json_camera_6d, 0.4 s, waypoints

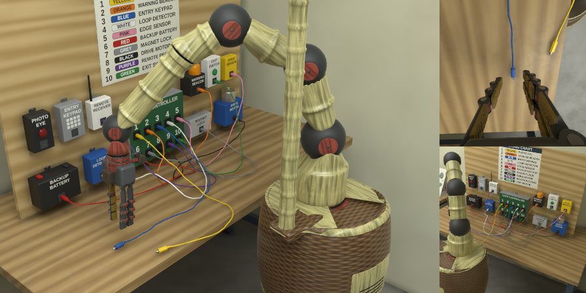R -293 207 1587, -5 92 38, 75 28 -59, 44. Base. Camera 1733, 0 -90 -43
{"arm": {"position": [-0.293, 0.207, 1.587], "rotation": [0.654, -0.263, 0.709, 0.755, 0.284, -0.591], "gripper": 0.044}, "base": [0.000, 0.000, 0.000]}

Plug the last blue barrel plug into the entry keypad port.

{"arm": {"position": [-0.291, 0.281, 1.622], "rotation": [0.654, -0.263, 0.709, 0.755, 0.283, -0.591], "gripper": 0.023}, "base": [0.000, 0.000, 0.000]}
